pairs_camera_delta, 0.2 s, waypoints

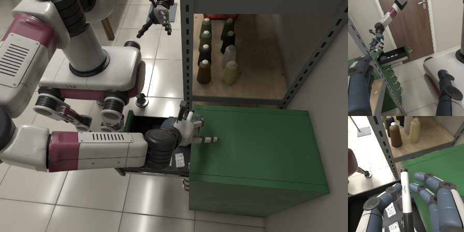R 46 18 691, 35 -25 90, 92 29 -28, 11, tips 0 -16 147, 23 24 147, 0 13 147, -23 103 128. L -94 -377 937, -22 87 -44, -87 2 49, 126, tips 0 76 145, 23 -74 147, 0 -74 147, -23 -74 147. Camera 747, -6 -52 -85

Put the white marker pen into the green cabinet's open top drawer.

R: position x=-52 y=+8 z=+8 rotation rx=-1.6 ry=-2.2 rz=-2.1 grip=-11 thumb thumb_x=+0 thumb_y=+7 thumb_z=-2 index index_x=+0 index_y=+0 index_z=+0 middle middle_x=+0 middle_y=-11 middle_z=-4 ring ring_x=+0 ring_y=+0 ring_z=+0 | L: position x=+0 y=+0 z=+0
